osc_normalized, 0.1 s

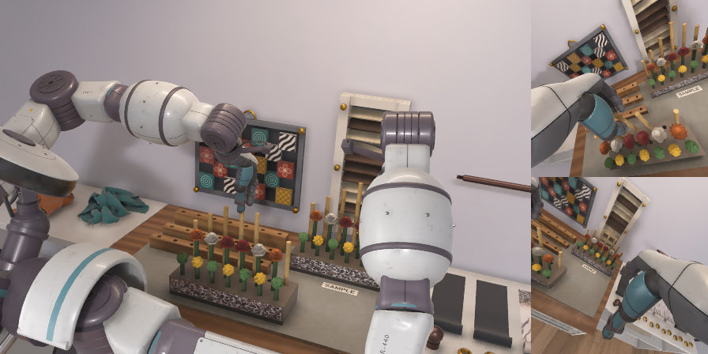R 488 -627 370, 0 0 -100, 100 0 0, 119, tips 21 -14 152, 30 130 154, 6 130 155. L 624 -254 279, -2 -2 -100, -99 -16 3, 24, tips 21 -37 153, 33 -81 154, 8 -82 154. Base. Camera -540 -725 860, 87 31 -38, 36 -93 5

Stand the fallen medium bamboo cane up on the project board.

[0.000, 0.000, 0.000, 0.000, 0.000, 0.000, -1.00, 0.000, 0.000, 0.000, 0.000, 0.000, 0.000, 0.000, 0.000, 0.000, 0.002, 0.000, 0.080, 0.000, 0.000, 0.000, 0.56, 0.000, 0.000, 0.000, 0.000, 0.000, 0.000, 0.000, 0.000, 0.000, 0.000, 0.000, 0.000]
